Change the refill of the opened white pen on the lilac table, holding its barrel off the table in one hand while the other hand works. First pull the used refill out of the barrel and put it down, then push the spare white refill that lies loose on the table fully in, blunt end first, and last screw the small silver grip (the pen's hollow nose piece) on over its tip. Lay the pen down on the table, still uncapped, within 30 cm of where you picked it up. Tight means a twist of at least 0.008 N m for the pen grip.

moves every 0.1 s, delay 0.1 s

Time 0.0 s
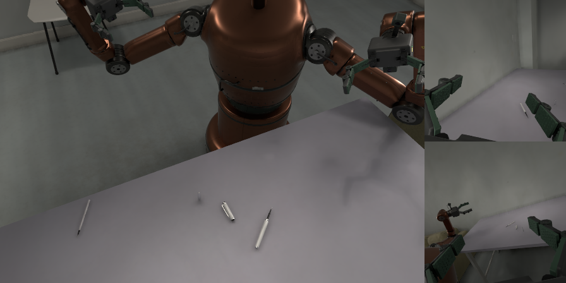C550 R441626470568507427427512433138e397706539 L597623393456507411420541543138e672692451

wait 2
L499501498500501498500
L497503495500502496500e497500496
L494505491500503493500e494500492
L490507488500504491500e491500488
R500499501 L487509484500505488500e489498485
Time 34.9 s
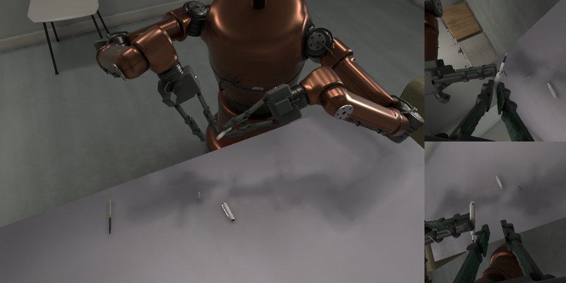C550 R496667397541589481410535472030e424650470 L514660394411539476546572447010e645680422

R494524466501486518500 L510508486519488502500
R495523466502485518500 L510508486519488503500
R495523465502485517500 L510509486519488503500
R495523464503485517500 L510509486519488503500
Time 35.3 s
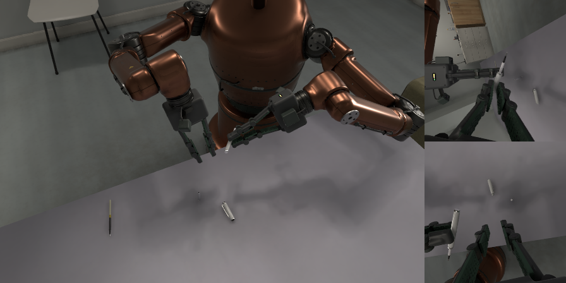C550 R494675384523597490412517456030e439644461 L517663389413542473549583473010e647679423

R494523464504486517500 L510508486519487503500
R494522467504486516500 L510508486519487503500
R495519471504487514500 L510508486519487503500
R497514479502490511500 L510508486519487503500
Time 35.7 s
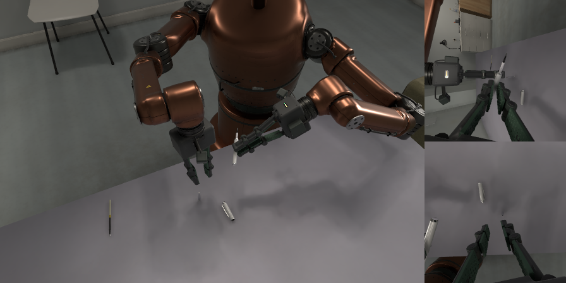C550 R492683372506600499419505442030e462640453 L521667384416546470548588502010e649678424

R498509487501494507500 L510508486518487503500
L510508487518487504500
L509508487518486504500
L509508486518486504500
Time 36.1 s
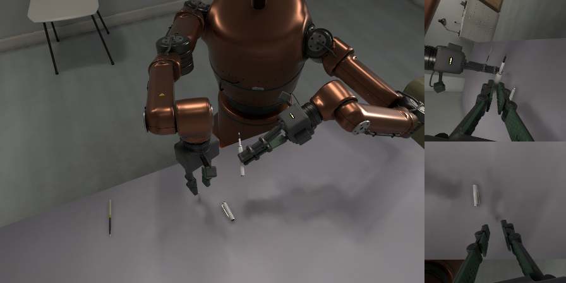C550 R491685369500600500422501437030e473639451 L524670379419549468541586529010e650678425

L510508486518486504500
L510508486517486504500
L510509486517485504500
R500499500 L510508486517485505500
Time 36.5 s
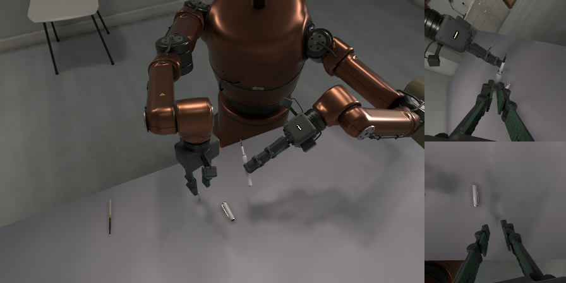C550 R491686369500600500422500437030e472639451 L528673374422553465529579554010e651677425

L509508486517485505500
L510508487517485505500
L509507486516485505500
L510507486516485505500
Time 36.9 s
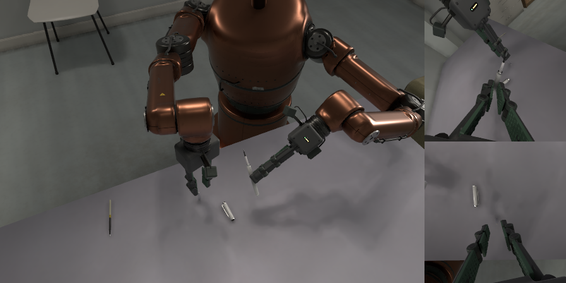C550 R491685369500600500422500437030e473639451 L531676368426555462513567573010e652676426

L509507487515486505500
L508507489513488504500
L506505492509491503500
L503503496505495502500
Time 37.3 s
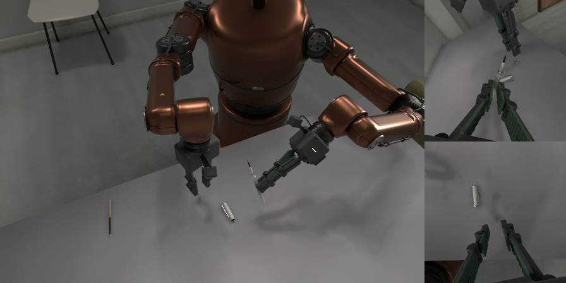C550 R491685369500600500422500437030e473639451 L534679364429558461497554584010e652676426

hold
hold
hold
R499504500500500500494
R498508500500500500490
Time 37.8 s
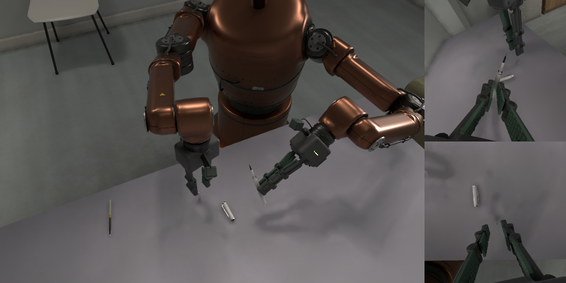C550 R491685369500600500422500437030e473639451 L535679364429558460495552585010e652676426

R497517500
R498523500
R499527500
R499526501
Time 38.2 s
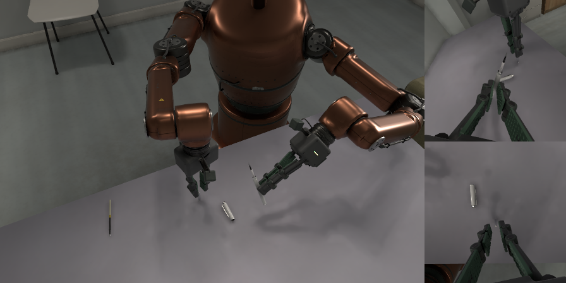C550 R491692369500600500422500437020e469644451 L535679364429558460495552585010e652676426

R499519501
R499513501
R500507500
hold
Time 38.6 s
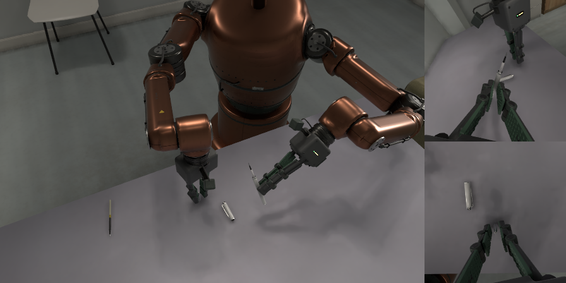C550 R490699369500600500422500437020e466647451 L535679364429558460495552585010e652676426

hold
hold
R500499501500500500480
hold
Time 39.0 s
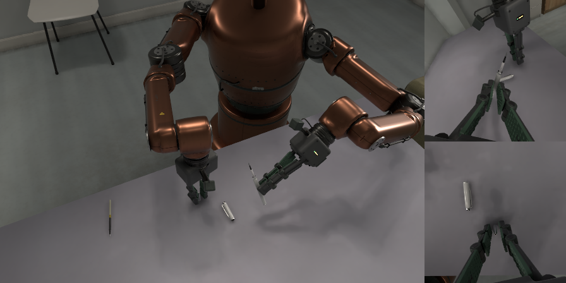C550 R490699369500600500422500437020e466647451 L535679364429558460495552585010e652676426

hold
hold
hold
hold
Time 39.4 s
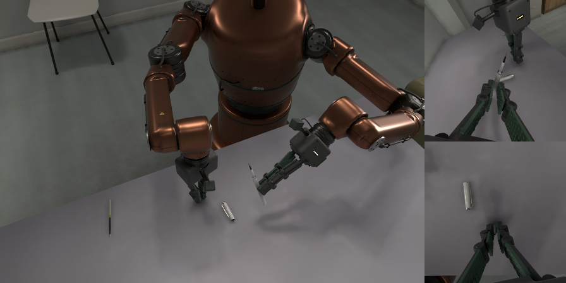C550 R490699369500600500422500437008e466647451 L535679364429558460495552585010e652676426

hold
hold
hold
hold
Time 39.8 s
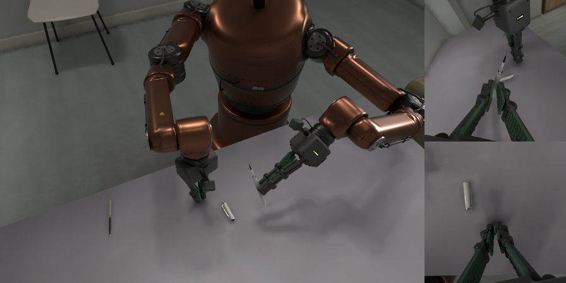C550 R490699369500600500422500437008e466647451 L535679364429558460495552585010e652676426

R500493500
R501484501
R502470501
R503460502499500499500
R509456505495500497500
